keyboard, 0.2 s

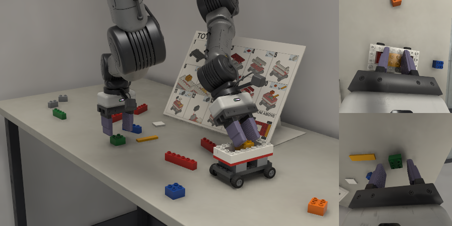R -141 442 1302, 0 100 0, -80 0 -60, 52. L 178 389 1078, 36 74 -57, -84 0 -54, 30. Base. Camera 488, 0 29 96, 100 0 0

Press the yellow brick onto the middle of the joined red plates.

L> x30
